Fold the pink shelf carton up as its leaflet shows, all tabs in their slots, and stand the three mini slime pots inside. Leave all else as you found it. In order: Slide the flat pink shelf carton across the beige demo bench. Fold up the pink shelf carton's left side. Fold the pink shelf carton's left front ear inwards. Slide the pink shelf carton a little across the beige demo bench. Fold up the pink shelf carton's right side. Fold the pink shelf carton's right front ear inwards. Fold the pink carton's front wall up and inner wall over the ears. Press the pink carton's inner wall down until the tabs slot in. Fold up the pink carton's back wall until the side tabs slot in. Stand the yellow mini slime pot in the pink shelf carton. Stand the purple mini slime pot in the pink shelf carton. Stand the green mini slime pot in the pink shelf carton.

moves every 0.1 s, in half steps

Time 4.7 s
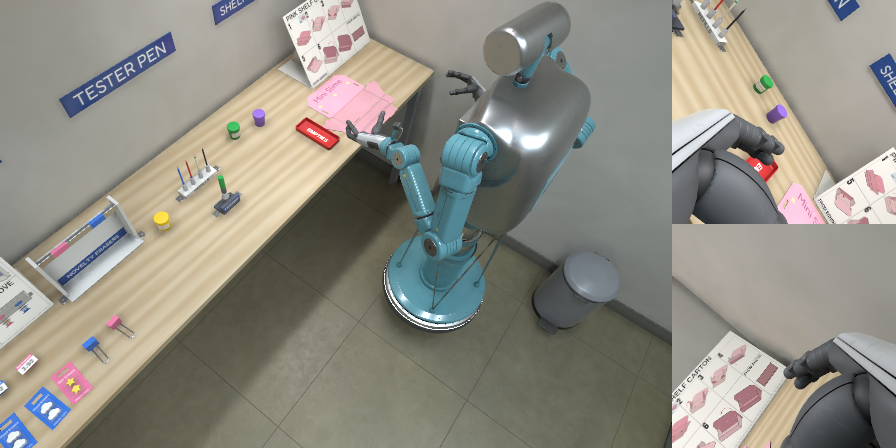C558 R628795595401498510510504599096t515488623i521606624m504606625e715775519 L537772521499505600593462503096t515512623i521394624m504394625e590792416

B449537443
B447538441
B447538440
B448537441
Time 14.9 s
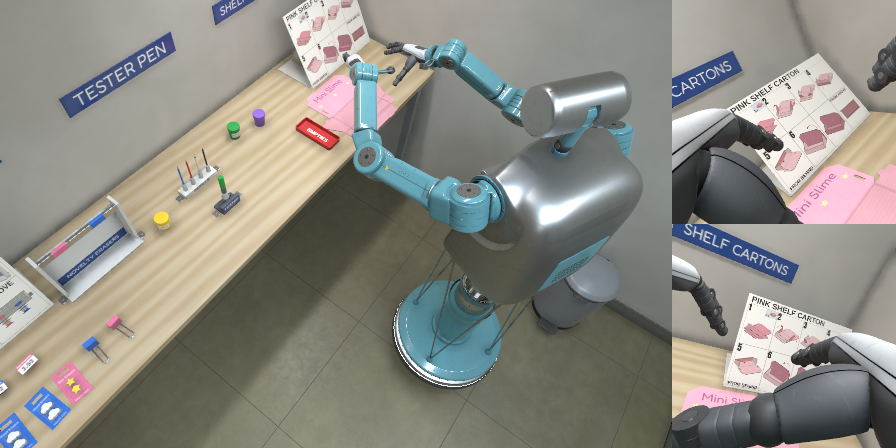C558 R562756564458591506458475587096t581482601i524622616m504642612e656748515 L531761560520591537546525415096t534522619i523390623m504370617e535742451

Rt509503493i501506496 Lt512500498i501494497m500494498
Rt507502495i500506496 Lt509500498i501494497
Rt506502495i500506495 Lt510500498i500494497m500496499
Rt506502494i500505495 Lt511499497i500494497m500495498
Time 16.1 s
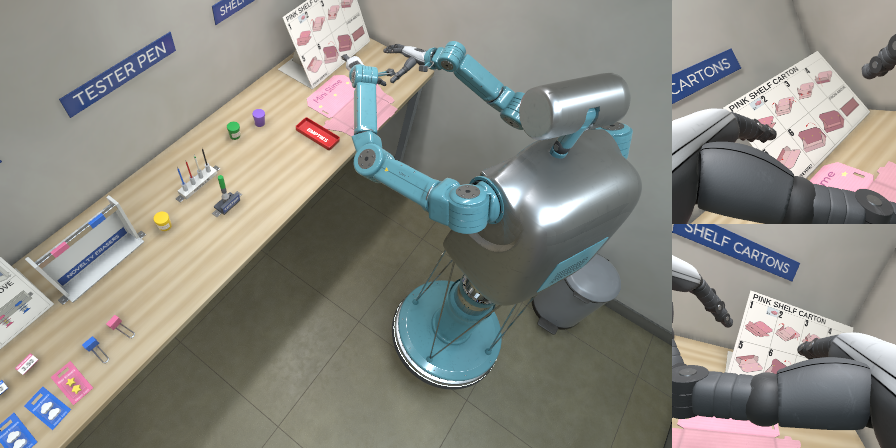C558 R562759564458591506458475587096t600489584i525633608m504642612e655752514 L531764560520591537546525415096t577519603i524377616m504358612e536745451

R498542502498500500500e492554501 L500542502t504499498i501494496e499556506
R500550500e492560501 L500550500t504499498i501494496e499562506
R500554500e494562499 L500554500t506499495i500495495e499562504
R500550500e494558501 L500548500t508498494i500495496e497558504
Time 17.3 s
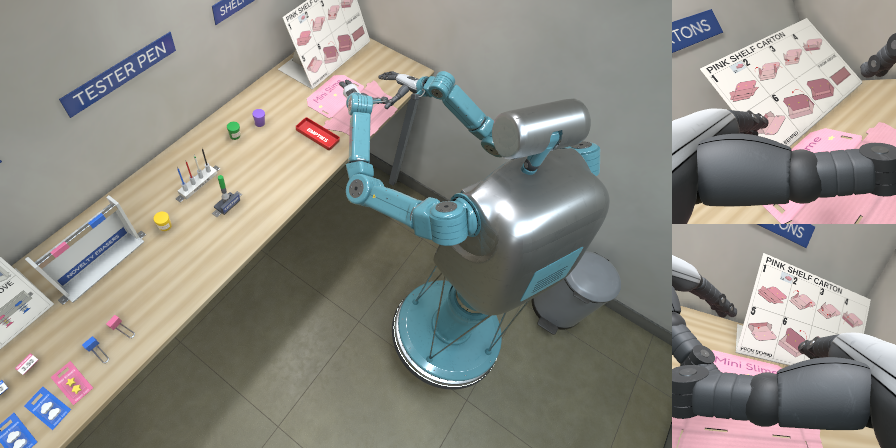C558 R562788564458591505458476588096t600489584i525634607m504642612e651787516 L530793561520591536546524414096t599511585i525364605m504358612e533781454

R500544500e493556505 L500546500i500501501e493558505
R500544500e493554505 L500544500e493556505
R500544500e493554505 L500544500e493554505
R500540500e493552507 L500540500e493554507
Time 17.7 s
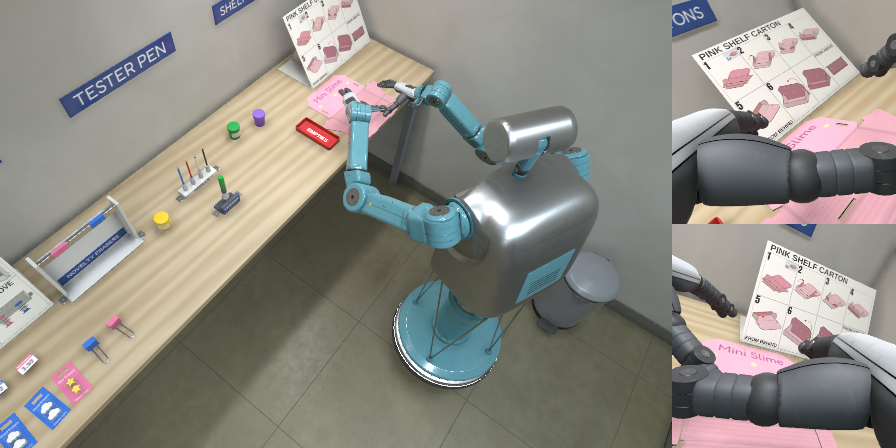C558 R562797564458591505458476587096t600489584i525634607m504642612e650799517 L531802561520591536546524414096t599511585i525365606m504358612e531793455

R500542500e491554507 L500542500e493556507
R500540500e491554507 L500540502e493556507
R500544500e491556505 L500542500e493556507
R500542500e491554507 L500540500e493556507
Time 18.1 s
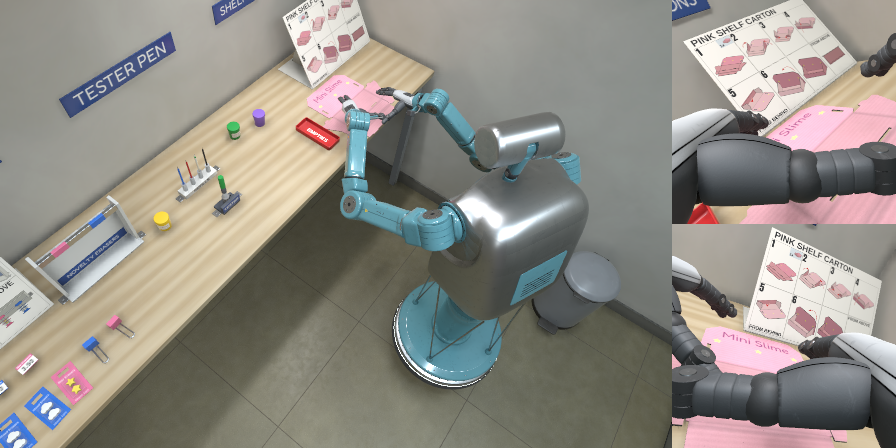C558 R562806564458591505458476587096t600489584i525634607m504642612e648811518 L531811561520591536546524414096t599511585i525365606m504358612e530805456

R500542500e489556504 L500544500e495558507
R500542500e489556504 L500542500e495558507
R500542498e489556504 L500540500e495558507
R500538498e487554504 L500538500e494556509
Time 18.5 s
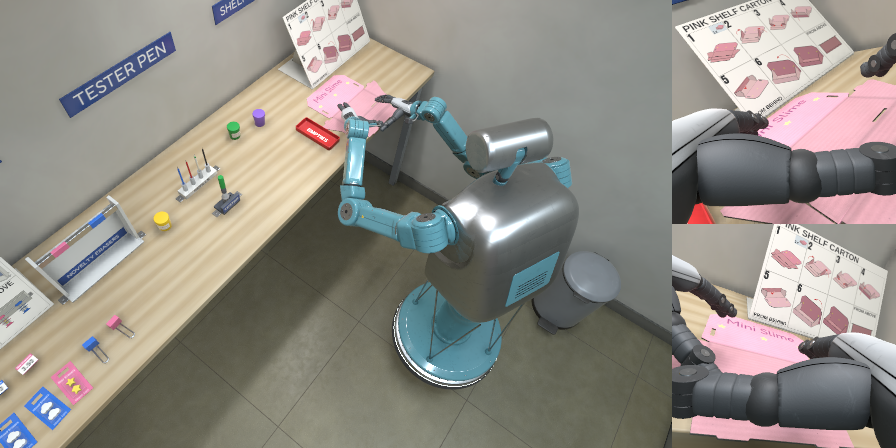C558 R562815564458591505458476587096t600489584i525634607m504642612e646822519 L531820561520591536546524414096t599511585i525365606m504358612e529817458

R500530500e485550506 L500532500e494554511
R500522500i500503497e483542505 L502522498e494546511
R500514498e486528500 L502512498502500500500e499532508
R502504498502500500500e493512495 L500502498e504514503
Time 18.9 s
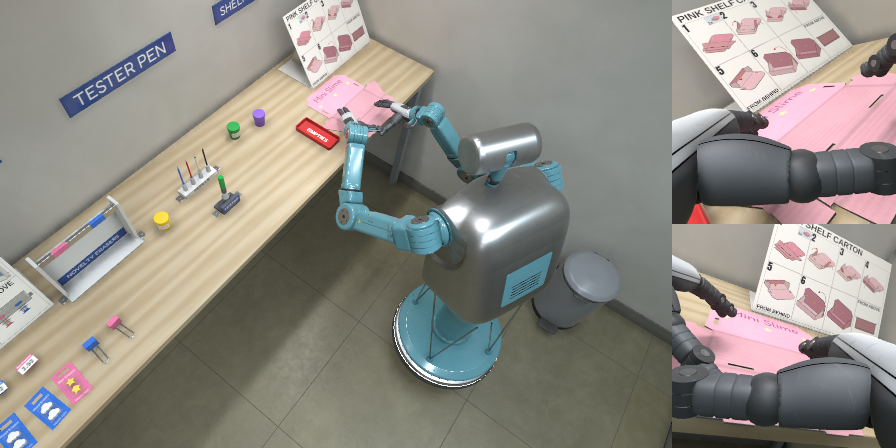C558 R562820564458591505458476588096t600489584i525634607m504642612e643831520 L531825561520591537546524415096t599511585i525365606m504358612e528826460

Re499502496
R500502500
hold
hold
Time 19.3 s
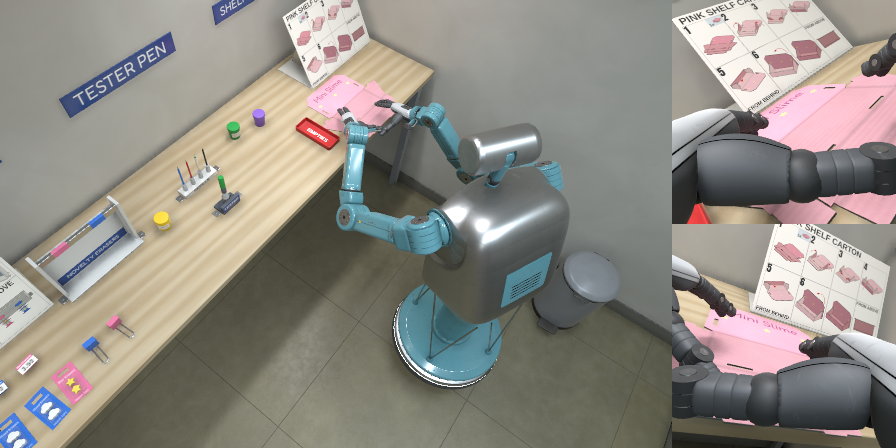C558 R562820564458591506458475587096t600489584i525635607m504642612e643832519 L531825560520591537546525415096t599511585i525365606m504358612e528827460

hold
R494506511e506492513 L500504500
R485512528e512482528 L500506500
R474520550e517466545 L500508502
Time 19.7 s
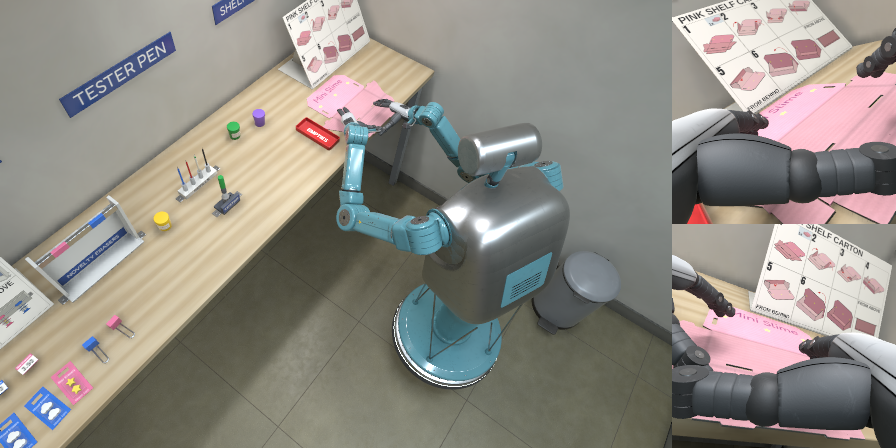C558 R561821566458591506458475587096t600489584i525635607m504642612e644830522 L531825560520591537546525415096t599511585i525365606m504358612e528827460

R463524567e516450553 L500510502
R461530577500500500500e508440550 L500514502
R463534577e493448531 L502518500500502500500
R473540567e484466512 L506524499
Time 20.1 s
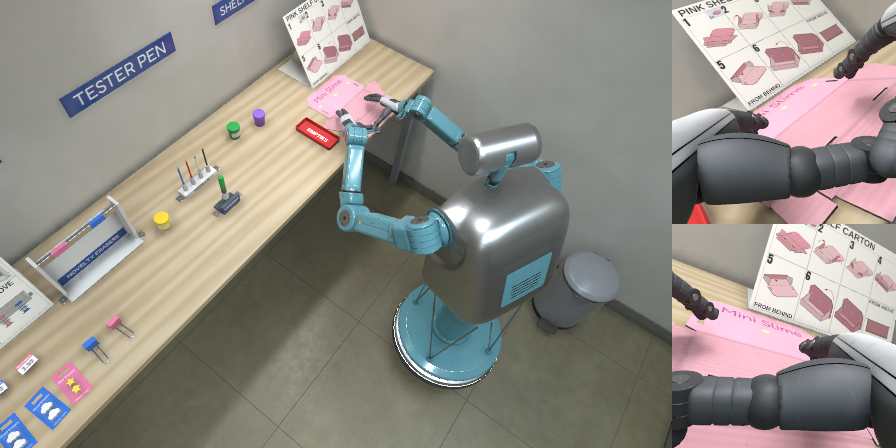C558 R553826579458591505456475586096t598477577i525635607m504642612e646819531 L529828561520591537547524415096t599496592i525365606m504358612e529828460

R484544550e485478504 L509530497
R493540531t502513510e491486503 L511524496
R493528507498506498500e496494501 L505518497
R498514500 L500514498
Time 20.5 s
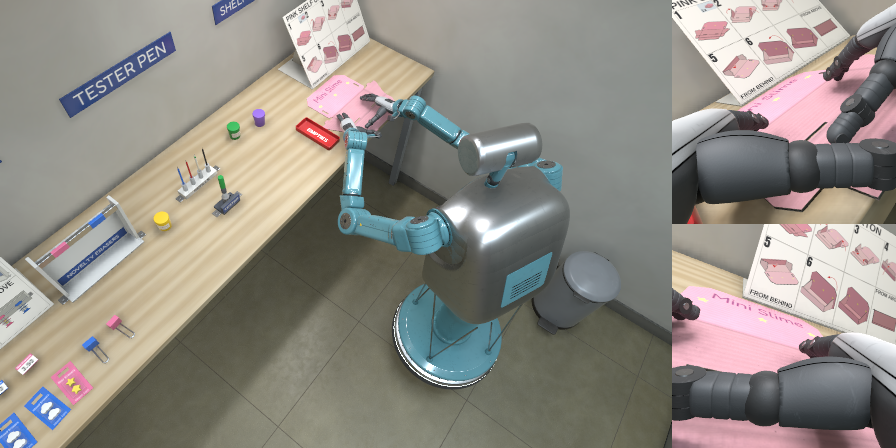C558 R550833586458591505457475587096t600488584i525635606m504642612e645817532 L531833561520591537546524415096t600511585i525365606m504358612e530830458

hold
hold
hold
hold
R500502500 L500502500
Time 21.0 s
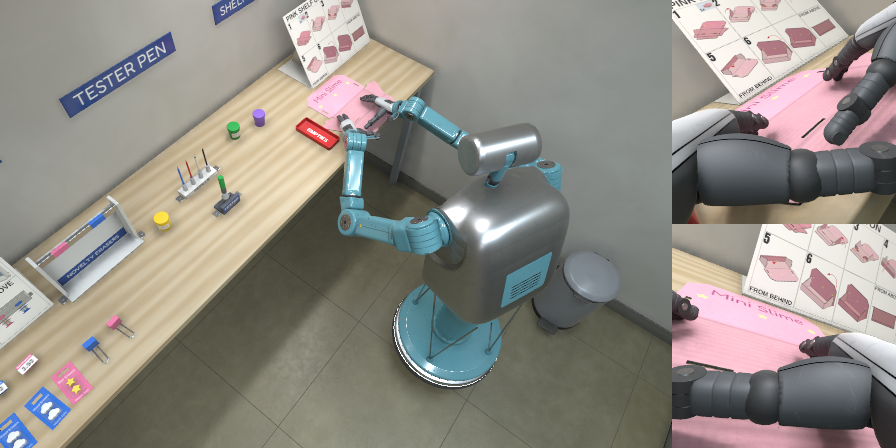C558 R551834586458591505458475587096t600488584i525635606m504642612e645817532 L531834561520591537545525414096t600511585i525365606m504358612e530831457

R500504500 L500506500
R500508500 L500508500
R500512500 L500510500
R500512500m501500501 L500510502
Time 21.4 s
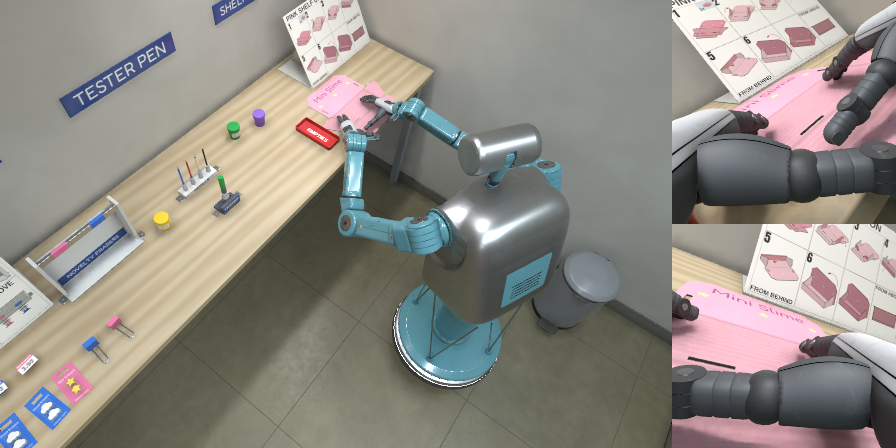C558 R551835586458591506458475587096t600488584i525635606m504644610e645817532 L531835560520590538545525414096t600511585i525365606m504356611e530831457

R500510500m501498503 L500510502m500501500
R502508500m500495505 L502508500498500500500m500503501
R508506501498498500500m499493507 L508506499m500504502
R520506503498496498500m498490508 L518506501m499506505
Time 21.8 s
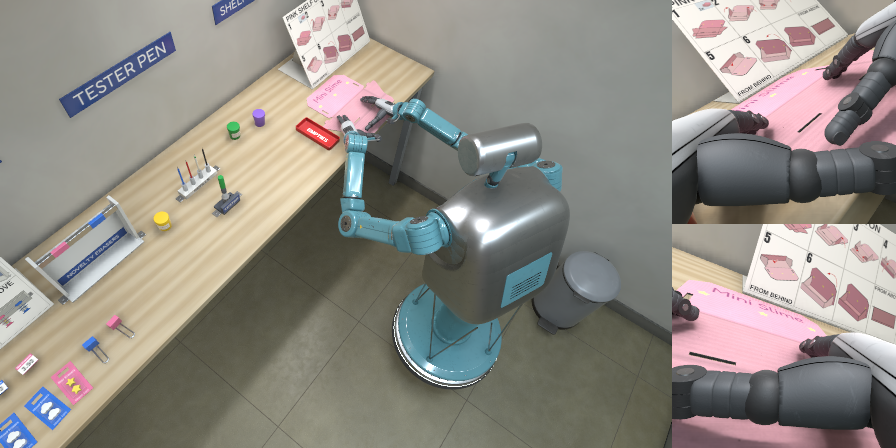C558 R551835586458590506457474587096t600488584i525635606m506645611e646818532 L531836561520591538545526415096t600511585i525365606m504355609e530832456

R536506504496492497500m496488508 L530506501m499508507
R546508501496490497500m494492505 L541506498498498500500m499507507
R551512498496488497500m493495503 L545508497
R552510494496486497500m493495503 L544508491496498497500m500508507
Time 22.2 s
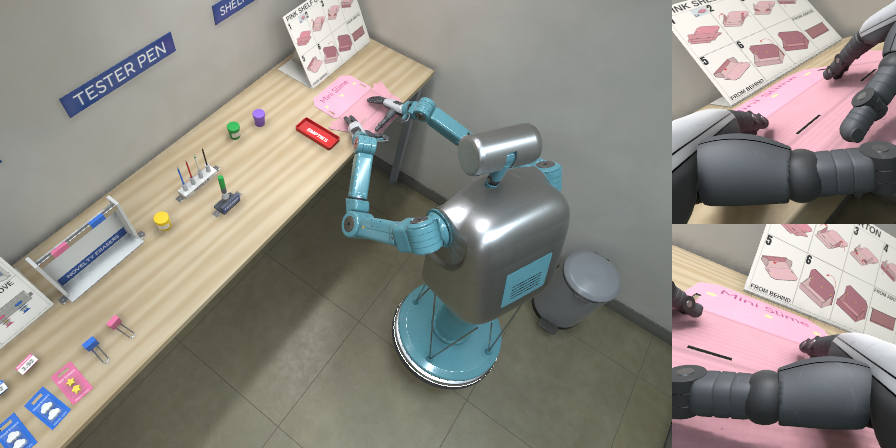C558 R560835586457590504450473583096t600488584i525635606m503643611e654822534 L539836560518590539546527416096t600511585i525365606m504355611e533834457

R553508488494486497500i500501499m494495503 L541508482m500510508
R553508484494486499500m496494504 L542506476496498497500m500513509
R552508482494486497500m499493505 L541508474m498511508
R550508480496486497500m501492506 L541508472m496509506
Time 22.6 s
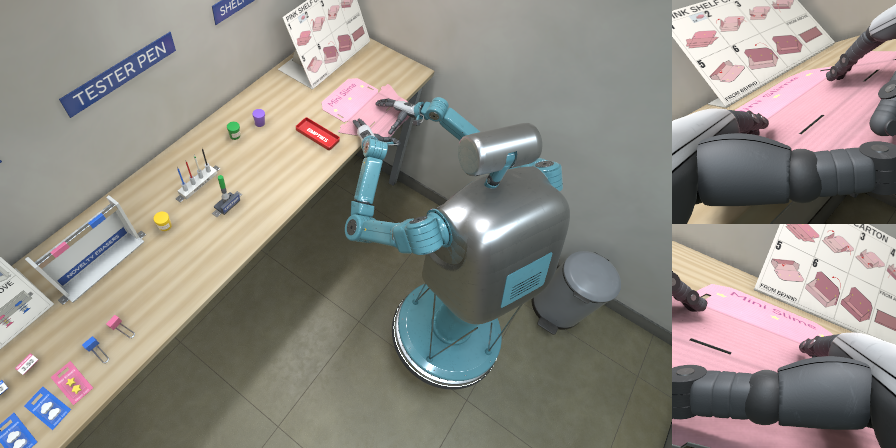C558 R571835582457590499442474577096t600488584i525635606m502643611e665826535 L547835555518590540547527416096t600511585i525365606m506358612e536837455

R550508480496484497500m503491507 L539508472494498497500m494508505
R548506479496484497500m503490507 L539506474m494506504
R546500481494486497500m502489508 L536500475494498497500m495506504
R537490484494488497500m499491507 L532490479496498497500m497507504
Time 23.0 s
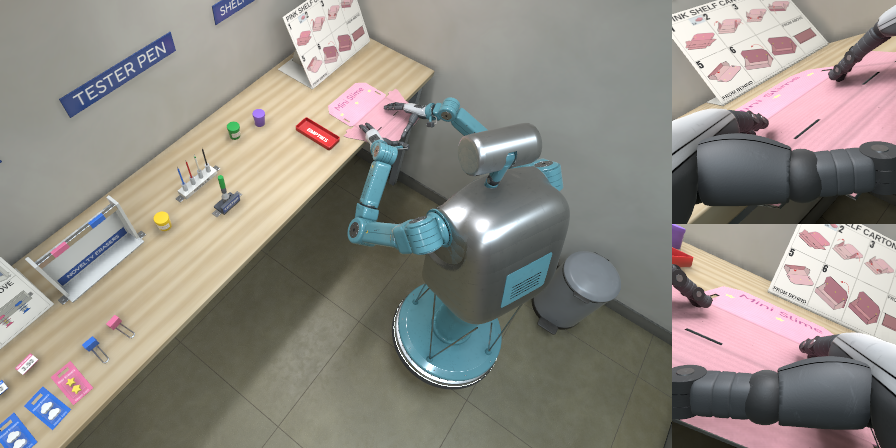C558 R580835578458591494434474571096t600488584i525635606m507640614e675828535 L555835550518590539549526417096t600511585i525365606m501358612e539840454

R526476490496492497500m497493506 L523476485496498497500m501507504
R515472494m494498502 L511470492m505505503
R505474497498498500500m493505496 L505474497m506498499
R502484500m499507494 L502486500m503495497
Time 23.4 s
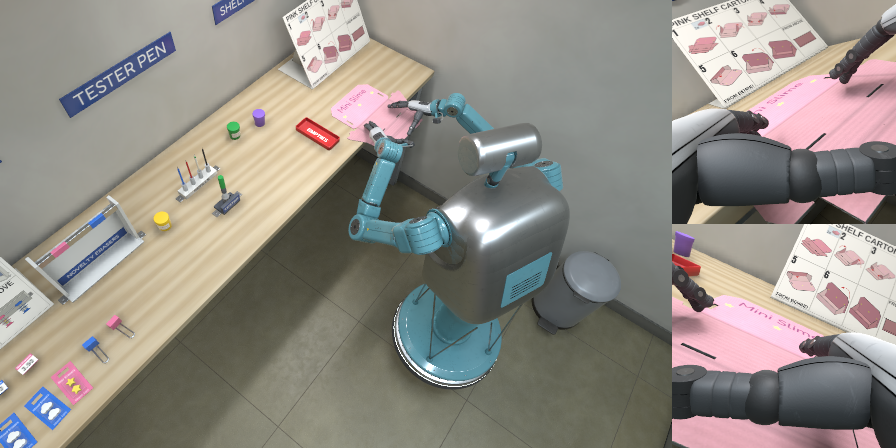C558 R583830576459591492432475569096t600488584i525635606m501638615e678826537 L557830548518591538550525417096t600511585i525365606m505362614e539839456

Rm502505495 L500494502m500495497
R500500500m503503498
Rm502501499
hold
R500500500t487497512i498488509m501476511 L500498500t488503512i498518512m499523511
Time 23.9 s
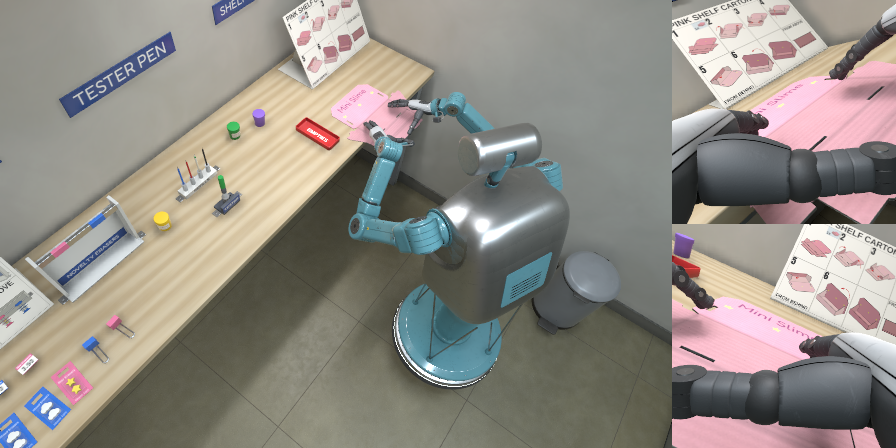C558 R583829576459591492432475569096t600488584i525635606m504642612e678826537 L557829548518591538550525417096t600511585i525365606m505358612e539839457

R498490502502498498500t457497531i496463519m500456513 L496486497502496498500t457503531i496543519m499544513
R494478501502494498500t427508537i497462516m500458510 L493474495506492499500t427492537i496543516m500542510
R486474502504490499500t431515525i498476507 L485468490513486496500t431486525i498529507
R479478505507486497500i499490500m500489500 L480468487517478495500i500517501m500511500
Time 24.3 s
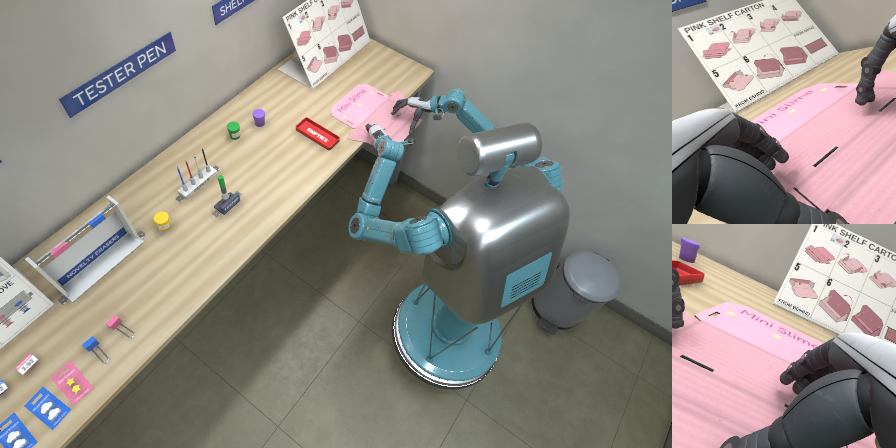C558 R581826577460591492429475566089t532492624i521595626m504596625e676823539 L555825548517589543554528421087t532508624i521410625m504404625e539839457

R475484506509484497500t483511501i500492499m500489500 L474472484521474493500t484489501i500512500m500510500
R475488506511484498500t496507499i500489500m500488500 L472472483524472492500t496493499i500504500m500512500
R475488506511482498500t499508499i500488500m500488500 L470474483526470492500t499492499i500504500m500512500
R473488506511482496500t500495500i500488500m500488500 L472474483526470492500t500491500m500505500e511516484
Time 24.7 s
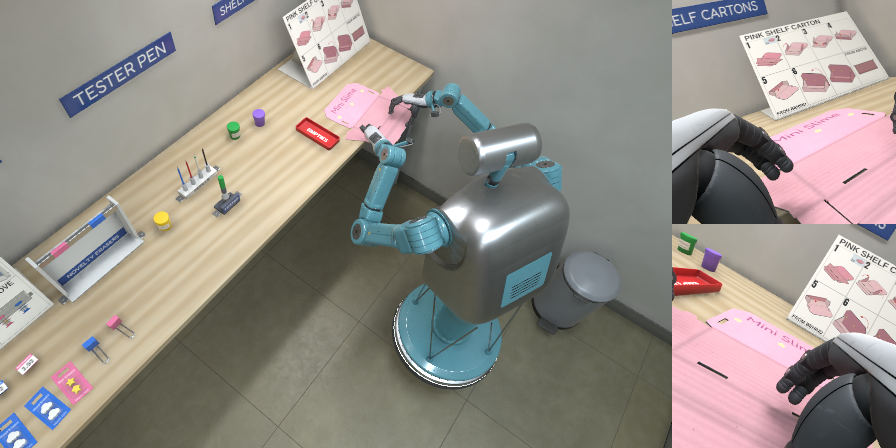C558 R576823578463593493421472555063t515505624i521583625m504583625e671819541 L549818545512579560570536439062t516495625i521419626m504417625e542842453

R475490506511482496500i500488500m500488500 L474478484523470494500t500490500m500505500e501512484
R473488504509482497500i500488500m500488500 L475482482523470494500t500494500i500505500e495508481
R475488506509482497500t500501500i500498500m500499500 L481490481527472494500t499500500i499500500m500502500e504516472
R473488506511482498500t501511500i500498499m500501499 L489502482531476497500t500498500i500499500e518528462
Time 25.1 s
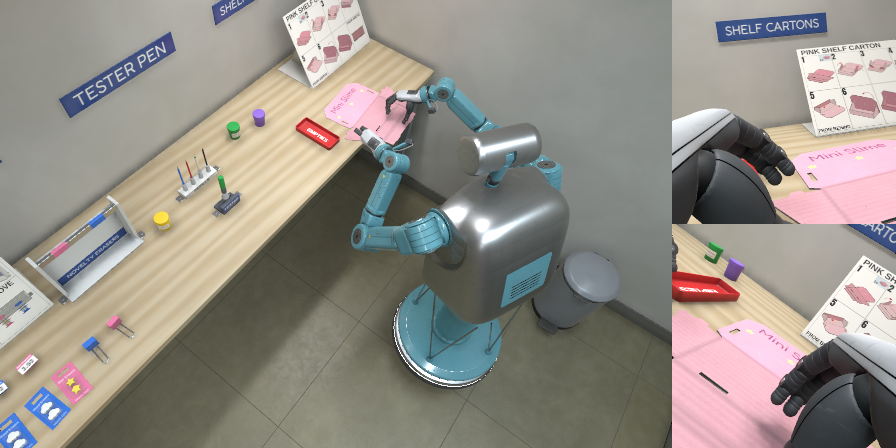C558 R571820579466594495414471542057t515498625i521570625m504570625e665814542 L544814541501566575583541462049t515487625i521424625m504421625e542845449

R475490506511482496500t500501500i500497500m500498500 L497516481531478499500t500498500e530536454
R473490506511482496500t500502499 L501524480533478499500e537536449
R475488506511482498500t500505499i500496500m500496500 L504526478534478501500
R475488506509482497500t500511500i500497500m500496500 L503528480532480501500
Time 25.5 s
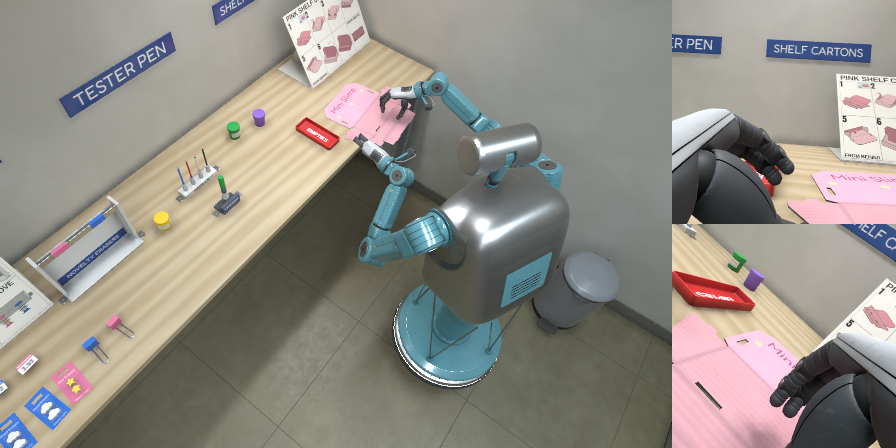C558 R565818581469595498408471528048t515505624i521567625m504568625e658808542 L543817538488547587587547487049t515485625i521422625m504421625e549852439

R475488506509482497500t500514500 L503524482530482501500e522518461
R473490506511482496500t500514500 L503522484528482501500e504508472
R475492506511482496500t500513500 L502516488520488501500e501504484
R477494504509484497500t500504500i500498500m500499500 L501510494512494500500e504504490
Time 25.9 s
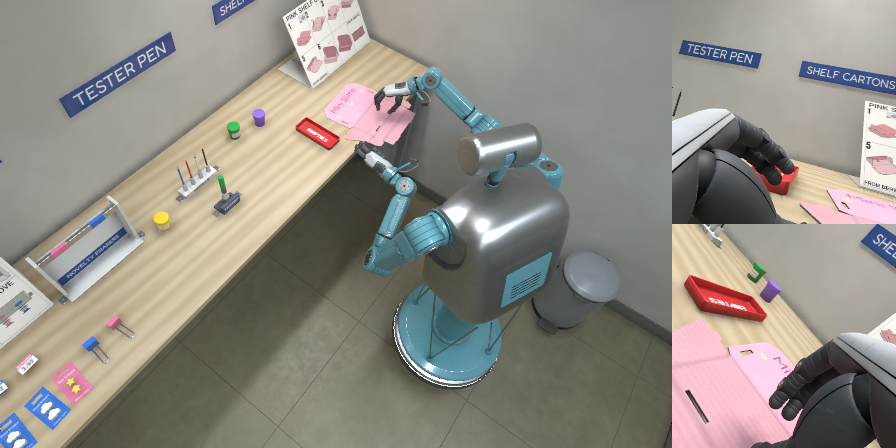C558 R560816582472596500405472513029t515521624i521565625m504565625e651801541 L544821535477530593587548506049t515485625i521422625m504421625e552855432

R483502503506488499500t501513497i500491497m500495498
R488512502504492499500t500502500i500501500m499500500
R494524501t500501500i500502500m500501500
R498530502t500507499i500497500m500499500
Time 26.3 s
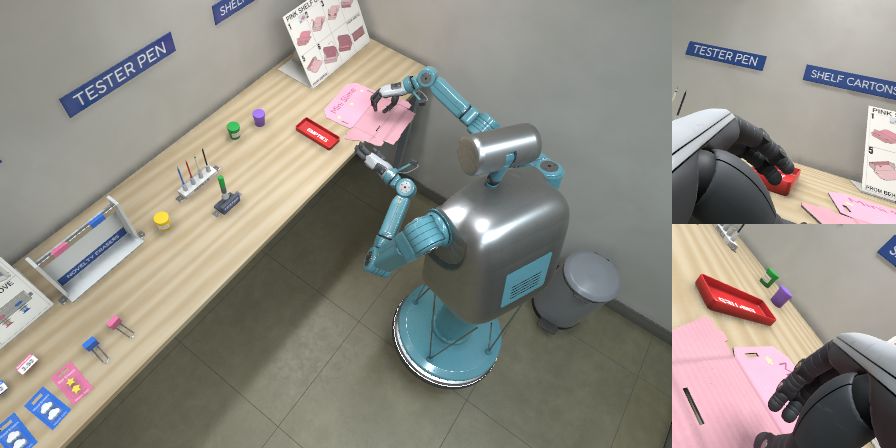C558 R557818582473596502404473506022t516527624i521563625m504564625e647798540 L543821534477528593587548508049t515485625i521422625m504421625e553855432

R502532502t499501501i500502501m500501501
R500530500t500504500i500499500m500499500
R500526500t500498501i500504501m500502501
R500522500
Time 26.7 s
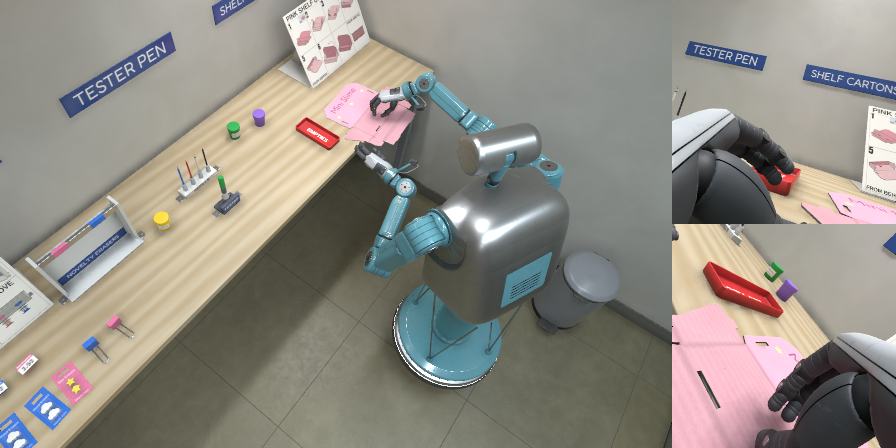C558 R557824582473596502404473506018t515530624i521563625m504564625e647802540 L543821534477528593587548508049t515485625i521422625m504421625e553855432

R500518500t500498500
R500520500i500501500
R500522500t500497501
Rt500496502
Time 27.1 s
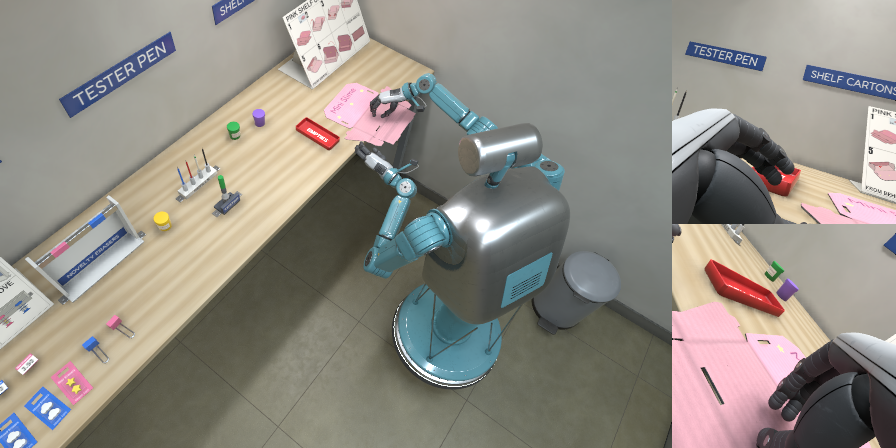C558 R558825582472596502404472506018t515532623i521565626m504565626e648802539 L544821534477528593587548508049t515485625i521422625m504421625e553855432

Rt500495502
Rt500493502
hold
Rt500492502
Rt500491502
L497502504500498500500
Rt500491502
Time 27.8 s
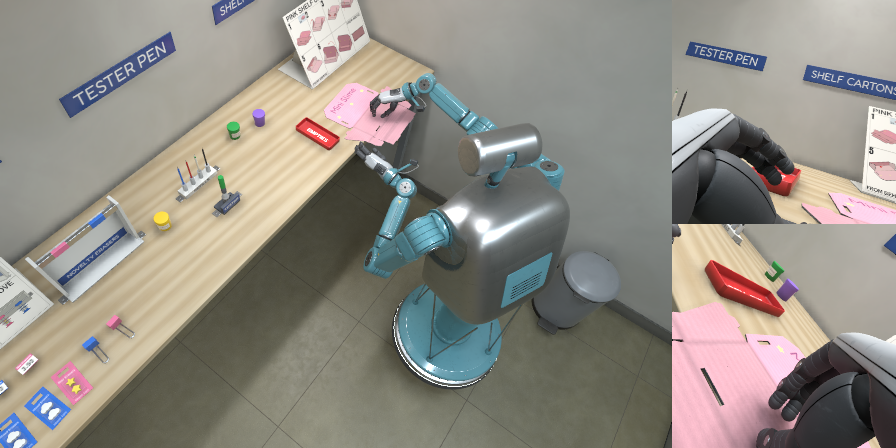C558 R557825582472596502404472506019t515531624i521565626m504565626e647802540 L543821534476528593587548508049t515485625i521422625m504421625e553855432

Rt500490502 L497502504
hold
Rt500489502
hold
R500522502t501488502 L500510502504496501500
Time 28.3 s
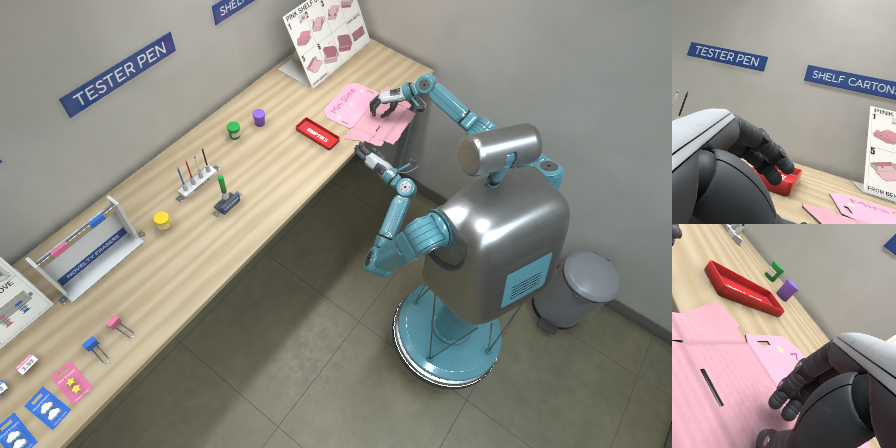C558 R557825582472596502404472506019t515531624i521565626m504565626e647802540 L543821534475527593587548509049t515485625i521422625m504421625e553855432

L499526504514490502500e509502497
L503540509520486501500e505500505
Rt500487502 L502544514524482502500e507498517
Rt500487501 L499534528520486503500
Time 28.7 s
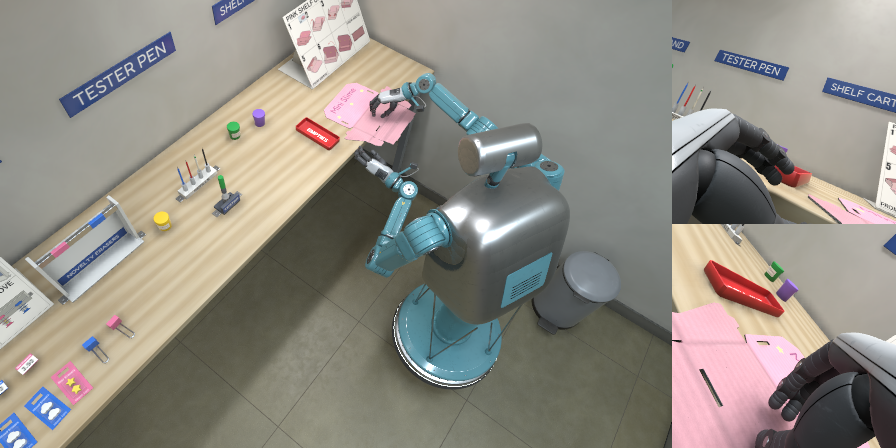C558 R557824582472596502404472506020t515530624i521565626m504565626e647802539 L543829536465513593585547525049t515485625i521422625m504421625e554856433

L494518548510492502500
L491504555
Rt501487502 L490494551
L488486535496500497500
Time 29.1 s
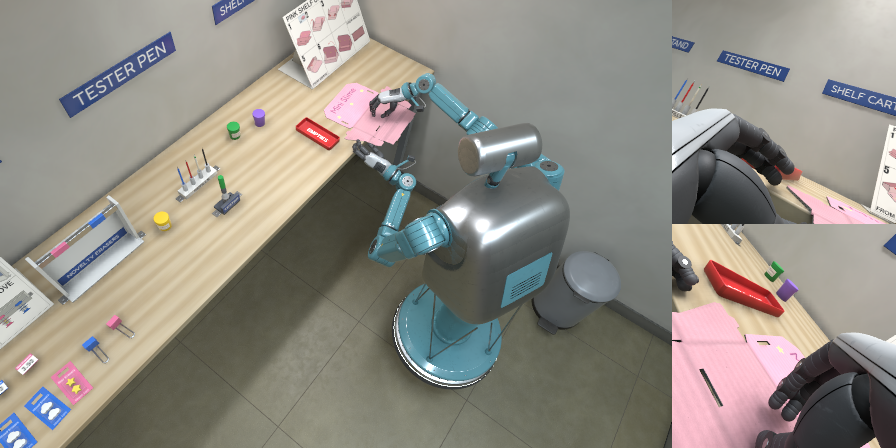C558 R557825582472596502404472506021t515529623i521565626m504565626e647802539 L541829546463511592584547528049t515485625i521422625m504421625e557854443

L489478518491502494500e488488522
Rt500486503 L490474511485502492500e479486519
L492472511481502491500e480484523
L492474515480500489500t502497500e485482530
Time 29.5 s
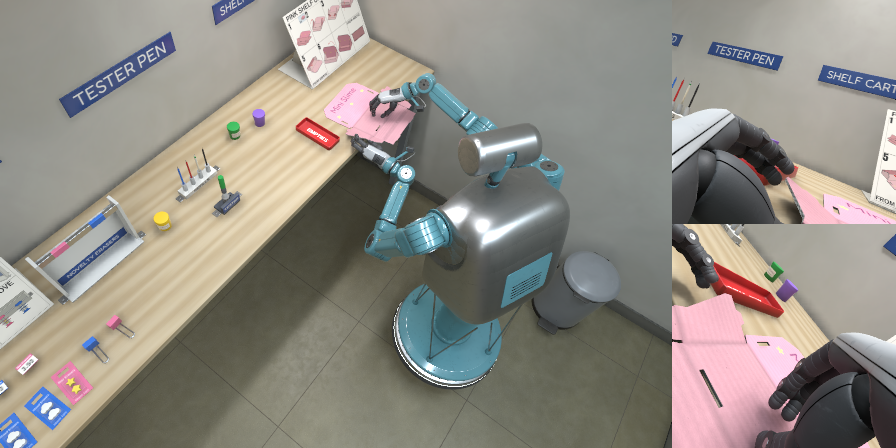C558 R557824582472596502404472506020t515530624i521565626m504565626e647802539 L540824549465523591587545522051t512488624i521422625m504421625e554851447

L491474519478500488500t504496500e483476540
Rt501485502 L492474523477500490500t505495500e485472542
L496478526475502492500t506494500e493474543
Rt502484502 L499482528476502496500t507494500
